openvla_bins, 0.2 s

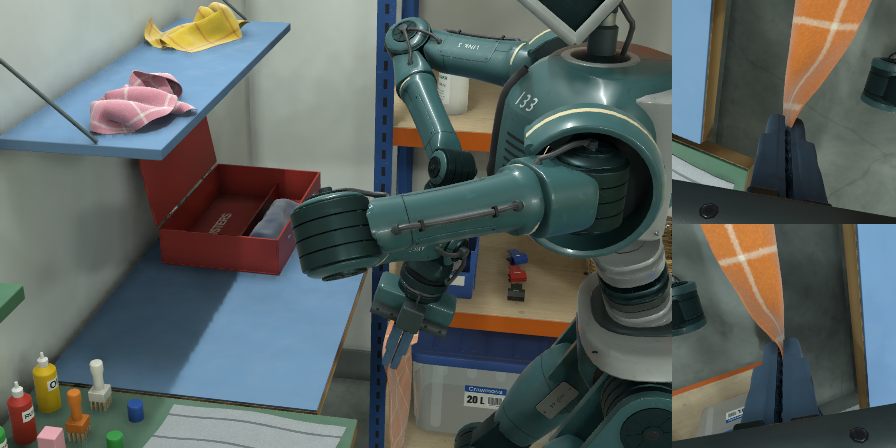R 127 89 1582, -28 85 45, -94 -33 3, 2. L 82 194 1354, -29 84 45, 94 34 -4, 2. Base. Camera 799, 0 -91 -42

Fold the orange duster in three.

120 109 120 125 137 108 0 120 108 120 123 137 109 0 128 128 128
